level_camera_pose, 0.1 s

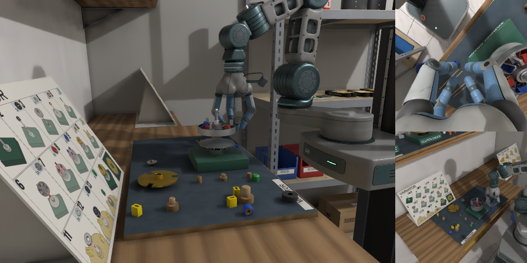R 107 195 884, 0 100 0, -99 0 -11, 29, tips 0 -24 157, 24 0 158, 0 24 158, -24 0 158. Base. Camera 1154, -1 24 97, 100 2 0
R527549471500600500401500489029t500500500i500500500m500500500r500500500 B500500500

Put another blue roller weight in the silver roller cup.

R528556475500600500401500484029m500501500r499500500
